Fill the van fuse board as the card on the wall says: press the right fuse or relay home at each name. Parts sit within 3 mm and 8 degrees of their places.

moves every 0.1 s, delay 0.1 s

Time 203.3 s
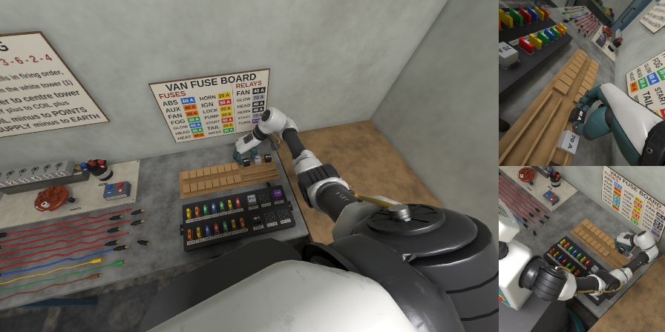C555 R497666376500600500403500478024t515527624i523566626m507566625r490540564l479539558e545608313 E475555

R499494499i499489497r500500497l501501497
R499487499r500500497
R501476497r500500497l500500498
R502466493t502518495m500492497r500501497l500500498
R506465483
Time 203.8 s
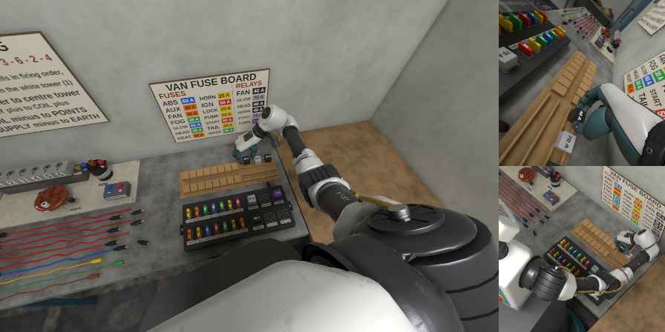C555 R498660376500600500402500478023t515527624i524565625m506566625r490540560l479539554e548609312 E475555

R512475468r500501498l500501498
R518487455
R520495450500499501500
R520498450r500501499l500501499
R519499451
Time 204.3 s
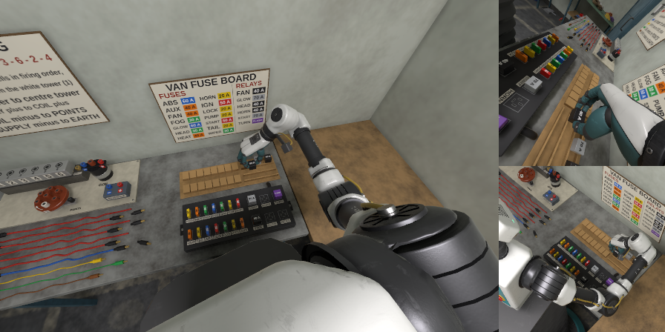C554 R505651357500600501403500477023t515527624i524565625m506566625r490541558l478540552e566615297 E475555

R518499452
R518500454499499500500r500501499l500501499
R514505463
R509512475
R505515486
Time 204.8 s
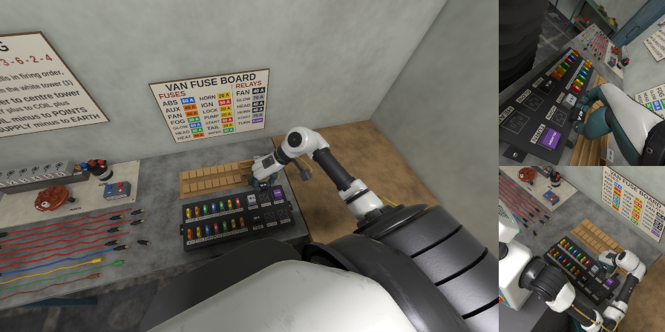C554 R514653335499600501403500476023t515527624i524565625m506566625r490542556l478542551e583613283 E475555

R501513495
R499508499
R498503500
R499500500
hold
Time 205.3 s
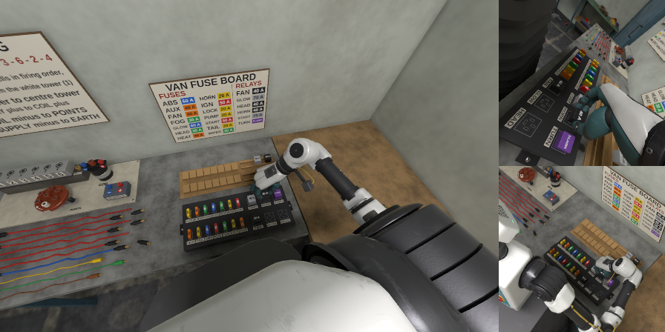C554 R515658333499600500403499476023t515527624i524565625m506566625r490542556l478542551e583614280 E475555

hold
hold
hold
R499499501
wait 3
R498500499501502500500
R498502499501503501500
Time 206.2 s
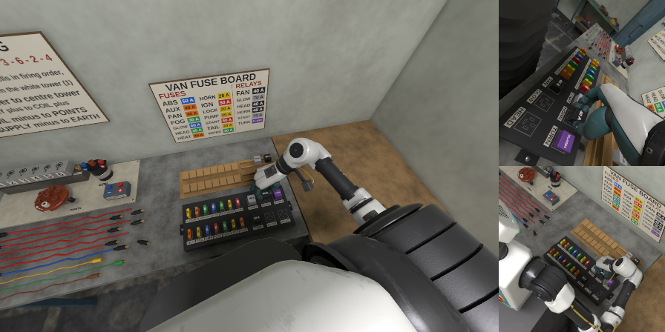C554 R515658333499600500403499476023t515527624i524565625m506566625r490542556l478542551e583614280 E475555

R499503499501502500500
R499503500
R499503500
R499504500
R499504499
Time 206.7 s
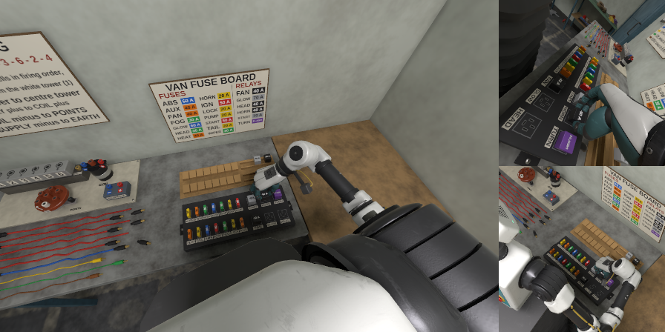C554 R514660333499600502402499479023t515527624i524565625m506566625r490542556l478542551e582614279 E475555

R499504499
hold
R499503500
hold
hold
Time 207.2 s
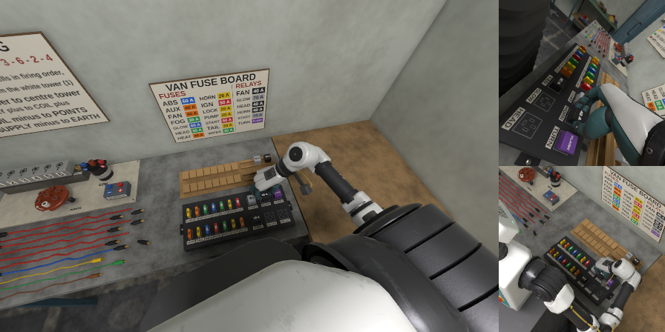C554 R514661334499600502402499479023t515527624i524565625m506566625r490542556l478542551e582615279 E475555

hold
R500505500
R500507500
R500507500
hold
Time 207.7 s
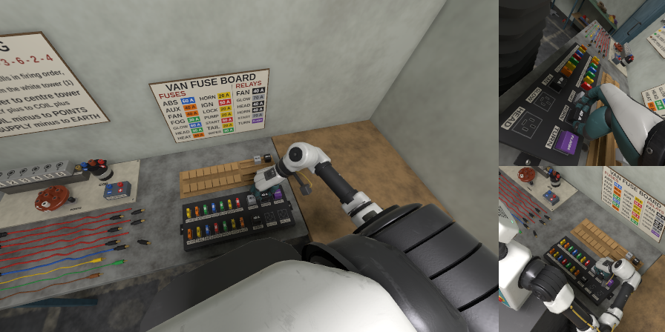C554 R514662334499600502402499479023t515527624i524565625m506565625r490542556l478542551e582615279 E475555

hold
R500502500t501509498i499495499m500496499
R499499500t499500500i500499500m500499500
Rt500498500i500502500m500502500
Rt500496500i500504500m500504500
Ri500504500m500504500
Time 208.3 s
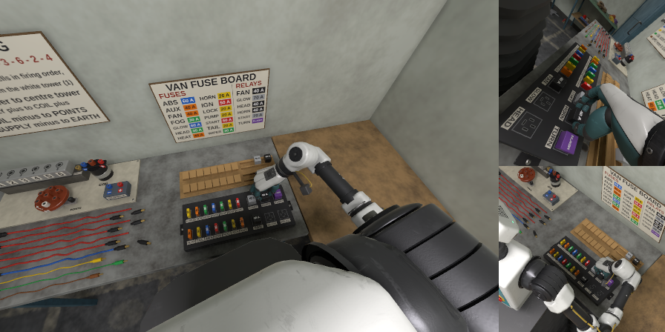C554 R514662334499600502402500479028t515525624i524567626m506568625r490542556l478542551e582615279 E475555

R499497499m500503500
R499490499m500503500
R500483500499499500500i500501500
R509484502i500501500r500498503l500499501
R517490504499499499500r500498506l501498505
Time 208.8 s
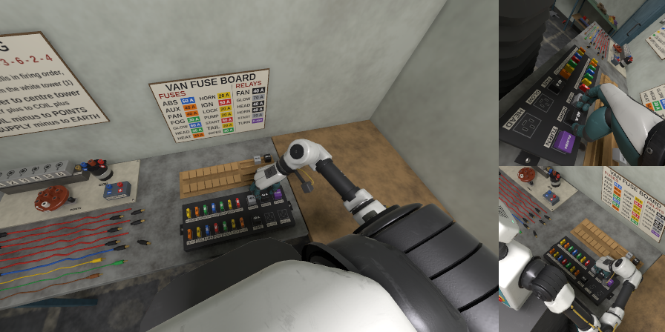C554 R516657334499600501402499478033t515523624i524570626m506571625r490542557l478542551e585612281 E475555

R516498503m500500501r500499505l501497505
R509503502r500500503l501499505
R503506500r500500502l500500503
R500507500r500500502l500500503
R499508500r500500502
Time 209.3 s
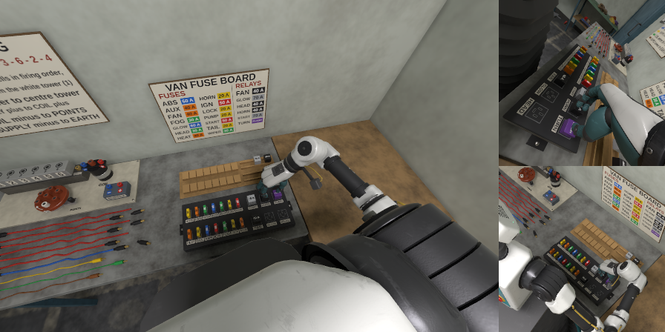C554 R521658335499600500403499478032t515523624i524570625m506570625r490540563l478540558e588610281 E475555

R501511501i499502500m500501500r500500502
R502514501501500496500r500500502
R502515502502500493500i499504501m500503501
R501513502i500504501m500503501l500500501
Rt500499500m500503501
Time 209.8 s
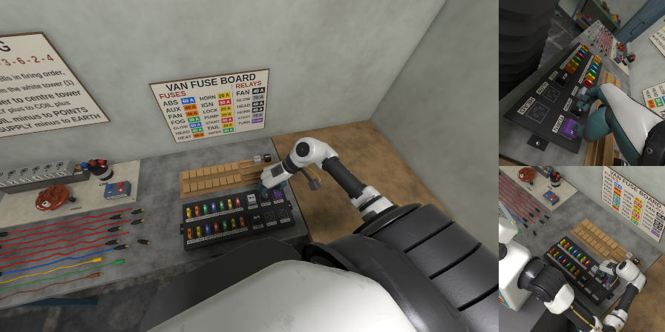C554 R521659336502600501403502477033t515522624i524570624m506570624r490540566l478539559e586611282 E475555

R502513502500501497500i500504502
Rm500503502
hold
R501506502i500505502m500504502
R499493503
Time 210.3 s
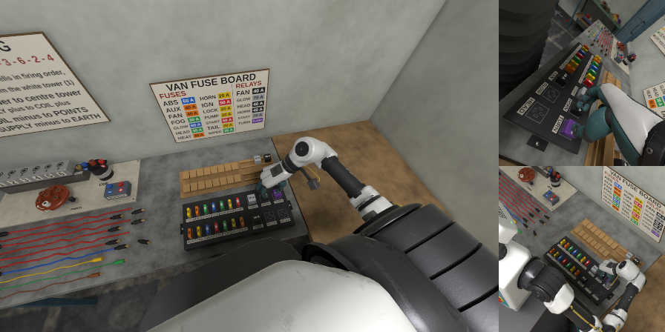C554 R521659336502600500403502477034t515522624i524570625m506571625r490540566l478539560e586611282 E475555

R494487514i499505502
R488489530501500499500i500501500m500501500
R486495542500500501500i500497499m500498499
R485499547
R485500549500500501500
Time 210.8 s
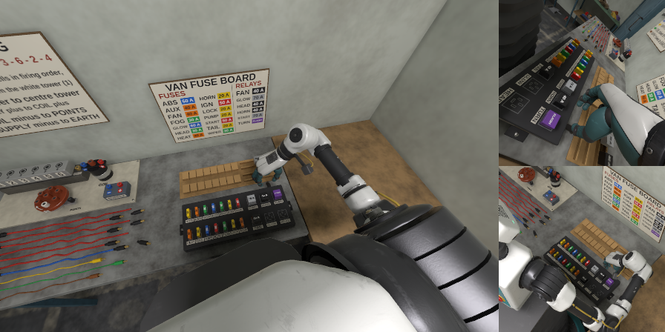C554 R516656350503600500403503478036t515522624i524572626m506572625r490540566l478539560e574613292 E475555

R485500550m500499500
R487500549501499501500
R488500544501499501500
R489502537501500501500
R492506528500500501500
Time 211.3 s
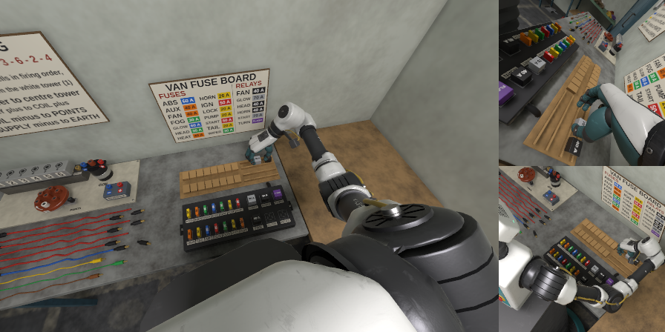C555 R510657374501600500403501477035t515522624i524572626m506571625r490540566l478539560e556608310 E475555

R495509517
R497509506
R499506500
hold
hold
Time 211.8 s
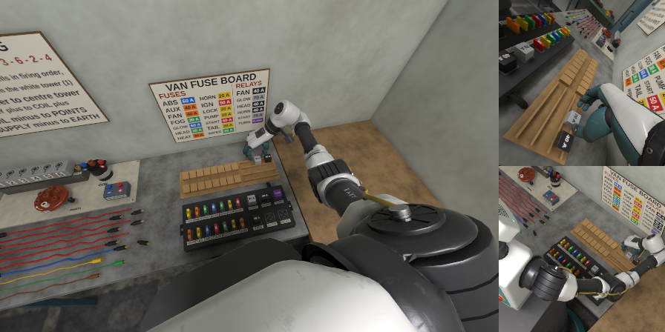C555 R508661379500600500403500476035t515522624i524572626m506571625r490540566l478539560e552605315 E475555

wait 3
R500498498
hold
hold
R500498498
hold
hold
R500503499
R501509499501501500500
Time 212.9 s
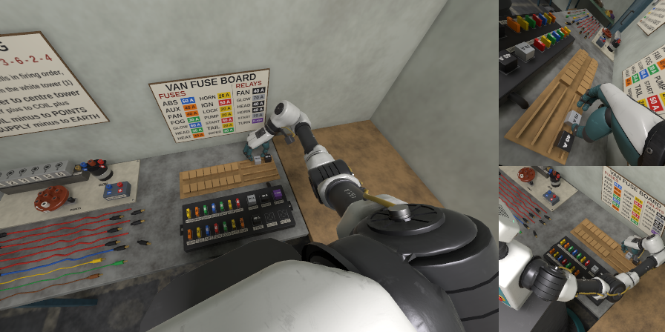C555 R509662379500600500403500476035t515522624i524572626m506571625r490540566l478539560e552606314 E475555

R501510498
R501508498
hold
R499500499
hold
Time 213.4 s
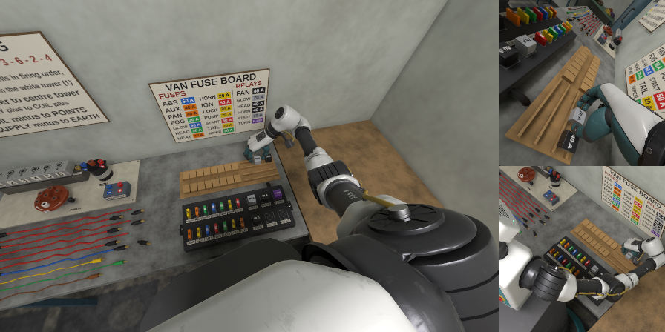C555 R509666379500600501403500477035t515522624i524572626m506571625r490540566l478539560e551606314 E475555

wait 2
Rt500504500i500494500m500495500
hold
Rt500504500i500494500m500495500
Rt500504500i500494500m500495500
Rt500499500i500499500m500495500
